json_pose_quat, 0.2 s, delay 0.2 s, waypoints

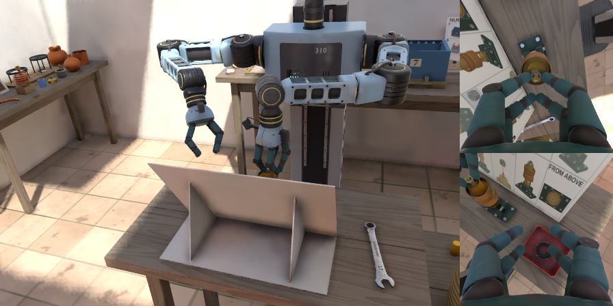R 451 -246 957, 47 33 -82, 58 -82 0, 39, tips 19 -28 131, 19 28 131, -19 27 131, -19 -27 131. L 484 -37 945, -1 0 -100, -94 35 1, 14, tips 18 15 131, 19 -16 130, -19 -8 128, -19 7 128. Base. Camera 1336 197 1503, -80 -34 -50, -34 94 -9
{"right": {"position": [0.451, -0.246, 0.957], "rotation": [0.089, -0.909, -0.289, -0.286], "gripper": 0.039, "thumb": [0.019, -0.028, 0.131], "index": [0.019, 0.028, 0.131], "middle": [-0.019, 0.027, 0.131], "ring": [-0.019, -0.027, 0.131]}, "left": {"position": [0.484, -0.037, 0.945], "rotation": [0.002, 0.570, -0.822, -0.003], "gripper": 0.014, "thumb": [0.018, 0.015, 0.131], "index": [0.019, -0.016, 0.130], "middle": [-0.019, -0.008, 0.128], "ring": [-0.019, 0.007, 0.128]}, "base": [0.000, 0.000, 0.000]}

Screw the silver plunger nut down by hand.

{"right": {"rotation": [0.089, -0.910, -0.287, -0.285], "gripper": 0.040}, "left": {"position": [0.484, -0.035, 0.953], "rotation": [0.002, 0.612, -0.791, -0.001], "gripper": 0.023, "thumb": [0.018, 0.019, 0.131], "index": [0.019, -0.019, 0.130], "middle": [-0.019, -0.014, 0.129], "ring": [-0.019, 0.014, 0.128]}, "base": [0.000, 0.001, 0.000]}
